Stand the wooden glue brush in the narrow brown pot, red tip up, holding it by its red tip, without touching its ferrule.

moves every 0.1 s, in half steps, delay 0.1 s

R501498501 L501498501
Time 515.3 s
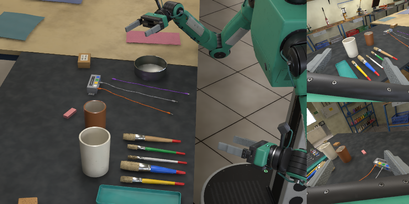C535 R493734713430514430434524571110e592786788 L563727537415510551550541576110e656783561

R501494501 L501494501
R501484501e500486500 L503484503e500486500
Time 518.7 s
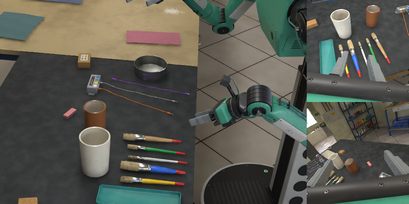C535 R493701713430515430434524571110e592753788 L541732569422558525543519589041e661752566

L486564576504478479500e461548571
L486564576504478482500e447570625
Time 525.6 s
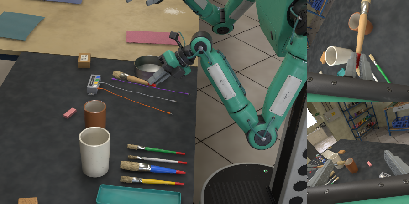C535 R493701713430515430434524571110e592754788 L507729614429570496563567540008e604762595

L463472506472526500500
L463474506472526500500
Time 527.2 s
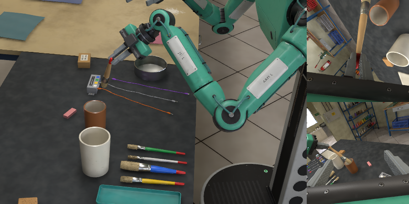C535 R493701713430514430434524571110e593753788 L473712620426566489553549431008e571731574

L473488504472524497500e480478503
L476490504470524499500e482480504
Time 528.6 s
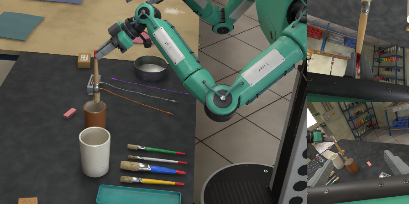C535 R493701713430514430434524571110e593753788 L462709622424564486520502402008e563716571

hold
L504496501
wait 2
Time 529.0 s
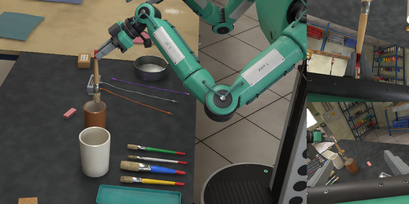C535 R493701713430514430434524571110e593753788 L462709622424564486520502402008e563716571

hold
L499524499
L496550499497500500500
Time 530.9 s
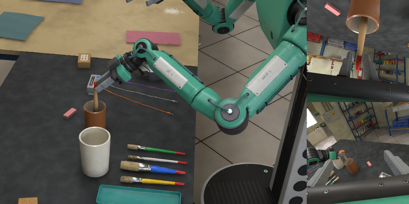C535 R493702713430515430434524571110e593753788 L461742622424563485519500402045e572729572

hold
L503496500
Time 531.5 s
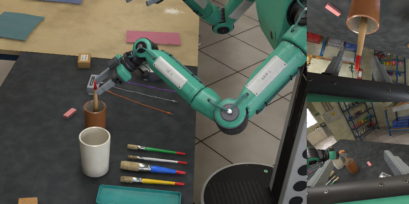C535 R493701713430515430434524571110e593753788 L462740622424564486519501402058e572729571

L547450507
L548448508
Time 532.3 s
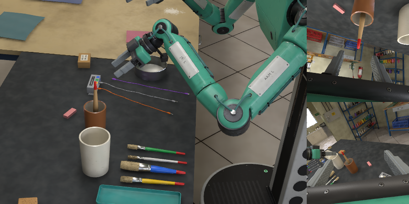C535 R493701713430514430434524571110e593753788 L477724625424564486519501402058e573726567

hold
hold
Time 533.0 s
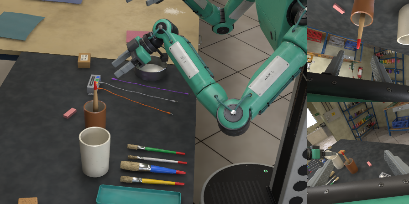C535 R493701713430514430434524571110e593753788 L477724625424564486519501402058e573726567

done
